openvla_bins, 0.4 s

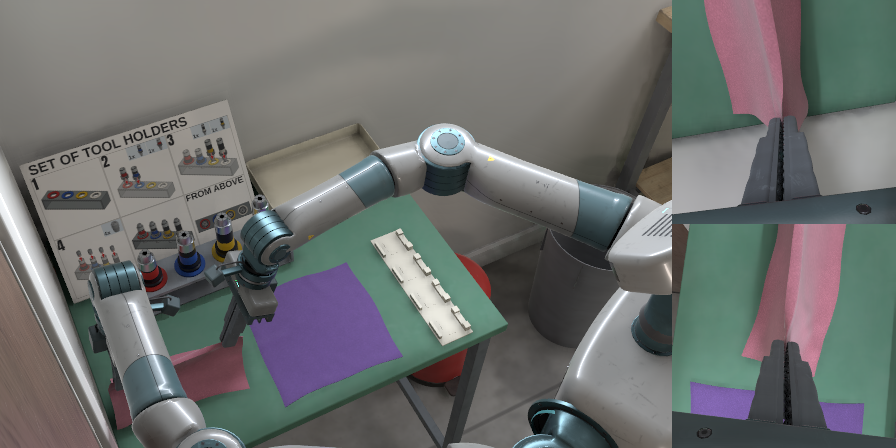R -195 207 1466, -33 71 62, -43 -70 58, 2. L -375 273 1411, -16 69 71, 43 70 -58, 2. Base. Camera 1366, 1 -64 -77

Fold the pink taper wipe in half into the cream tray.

128 106 101 128 128 128 10 128 106 102 128 128 128 0 128 128 128
